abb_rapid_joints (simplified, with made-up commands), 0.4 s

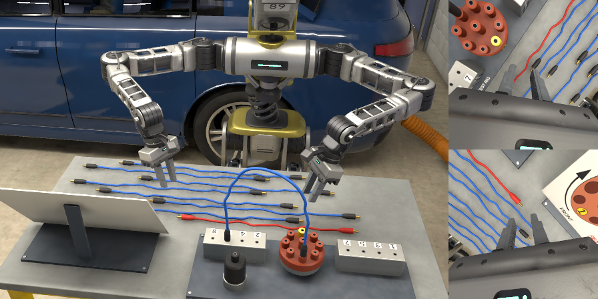R joints 94 64 -99 104 95 -72 -19, 458 -271 149, 13 20 -97, 85 -53 0, 28. L joints 92 45 -95 100 95 -68 -12, 482 137 157, 13 -29 -95, -91 -41 0, 28. Torso joints 465. Base. Camera 1454 17 970, -81 -10 -57, -12 99 0
T_ROB_R: MoveAbsJ [94.5,63.8,-98.9,103.7,95.3,-71.8,-19.2], v10, fine, tool0;
T_ROB_R: g_MoveTo 28.2;
T_ROB_L: MoveAbsJ [91.8,45.4,-95.1,100.2,94.5,-68.0,-12.2], v10, fine, tool0;
T_ROB_L: g_MoveTo 28.2;
Set_torso [465.4];
Set_base [0.0,0.0,0.0];

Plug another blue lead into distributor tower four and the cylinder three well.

T_ROB_R: MoveAbsJ [95.5,64.6,-100.6,100.1,91.6,-83.5,-34.0], v200, fine, tool0;
T_ROB_L: MoveAbsJ [94.5,36.6,-98.4,98.9,93.8,-79.5,-13.3], v100, fine, tool0;
Set_base [0.1,0.0,0.0];
